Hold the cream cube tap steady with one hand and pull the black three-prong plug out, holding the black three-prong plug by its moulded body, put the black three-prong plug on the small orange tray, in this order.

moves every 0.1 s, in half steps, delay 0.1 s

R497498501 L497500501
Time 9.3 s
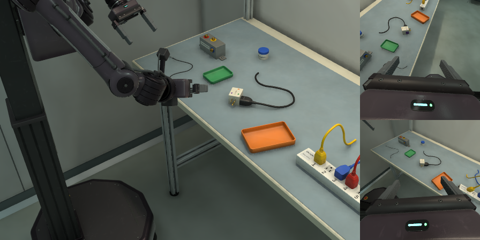C539 R490701532539555574592481466110e414600489 L453715632557563447433497426110e356711688

R503502508500504504500 L505502498e509498509
R513508518500510509500 L517506493502498501500e524492523
R528516530498518517500 L531510487503494504500e542488532
R537522538497524523500 L543514481503494504500e556492526
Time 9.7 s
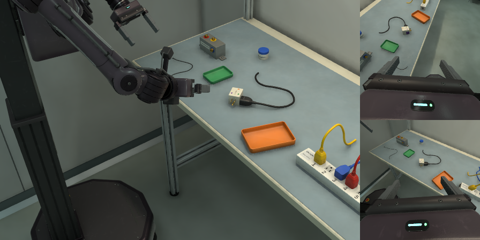C539 R494703536540558571590487459110e417601488 L458716630557564449435497424110e361709692

R539526542498526526500 L550518480503494504500e565498517
R538526544498526526500 L550518480504492504500e569500510
R539524542498528526500 L548516479504492504500e565504495
R539526542498528526500 L547516479502492505500
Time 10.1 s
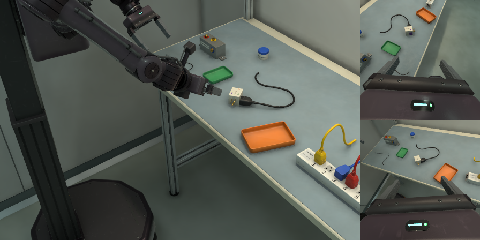C539 R503709545541567562581505442110e425606485 L469720625557568454439497421110e375709694

R537526543498528526500 L547518479502492505500
R536526545497526528460 L548520479504492504460
R538526544497526528460 L548520479504494504460
R538528544498528526460 L548518479504494504460
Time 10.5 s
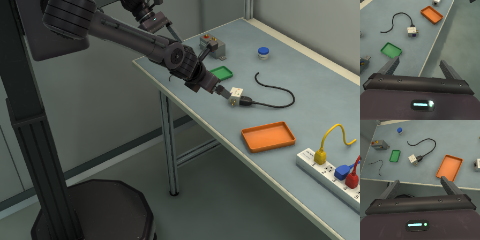C539 R512716555537576553565519426110e437618481 L481725620557571459444497417106e388712688

R533526541497526523500 L545518482503492504462
R529522537498522521500 L539516484503494504500
R526520533498522521500 L535516484503494504500
R524520528499522520500e537680512 L534514486504494502500
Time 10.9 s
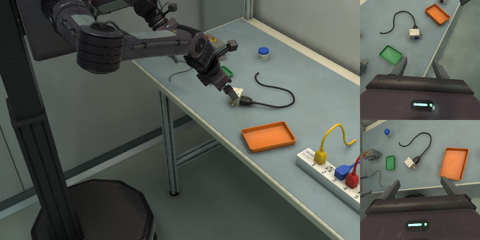C539 R520722563532583546546529416110e448643479 L491729616556574463448497415068e397712683

R521522524497520519500e538666535 L531516487504494502500
R521522530497518519460e548630556 L533514488503494504500
R524526541497520523460e560604573 L537520485503494504500
R529532546498524526470e566570578 L544522484503494504500
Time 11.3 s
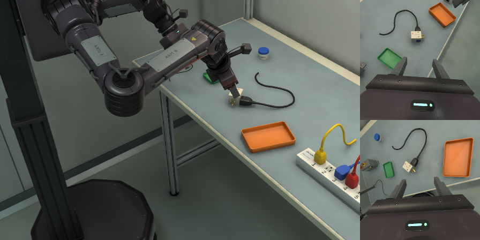C539 R526727569525588541527534410070e457672489 L499733613556577468452498412068e403711678

R532534547498526526500e567536576 L546526480504494504500
R531534545496526525500e564514573 L546524480504492504500
R529534541496526525500e562502573 L543528481503492504500
R527536540498528526500e554494570 L540530482503492504500
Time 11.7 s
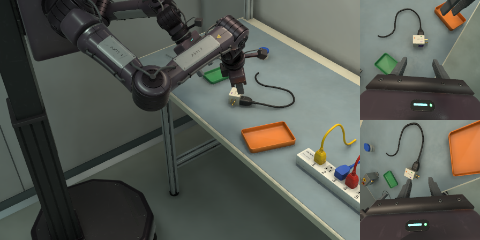C539 R534735579514592535501535407044e471677504 L510740608554580473457499410068e412709672

R524540541498528526500e551490572 L540532482503492504500
R521542538498526526500e546490574 L538534483504494504500
R515540532499524524500e537490568 L530534488503494504500
R510538525499520520500e527492558 L524530492503494504500
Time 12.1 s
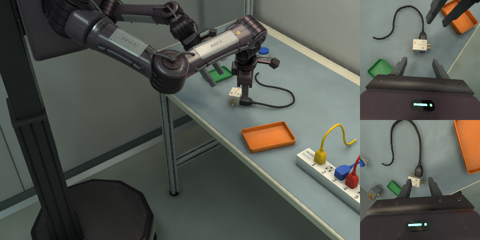C539 R539745587502594533476532409044e480675519 L519748605552582478461499408068e419706667

R504530515498516513500 L513524496
R498520508498510508500 L506516496502498501500
R496508504500504504500
R496500503500502500500 L497500501
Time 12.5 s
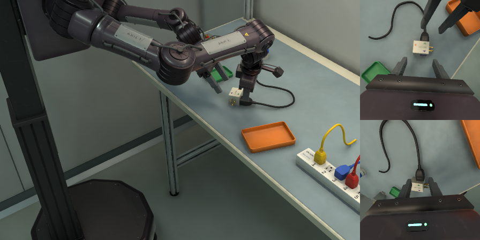C539 R540750590497595532466529411044e483675525 L521752604551583480463500407068e421704665

hold
R496498500
L497498501
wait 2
R495496502 L496496500
R495494502
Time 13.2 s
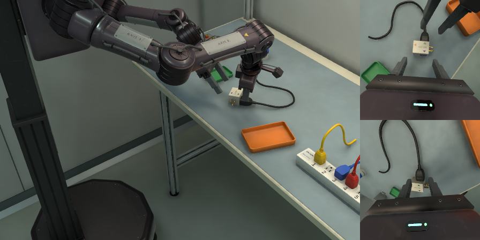C539 R540750590498595532466529411044e482675524 L521752604551583480463500407068e421704665

hold
L496498503
hold
hold
R495512506 L504510497
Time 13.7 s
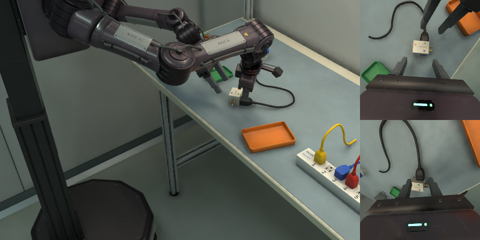C539 R540750590498595532465529411044e482675524 L521752604551583480463500407068e421704665

R489532513500502500500 L517528493
R487546516500504500500 L525538490
R491548518 L527538491
R492538516 L519532494
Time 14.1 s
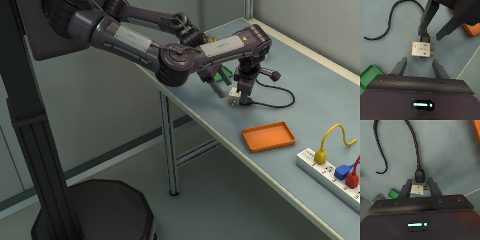C539 R539758592498595532464529411044e482679527 L525759602551584480463500407068e425702661

R493526510 L513522496
R492514507 L505514498
R495504502
hold
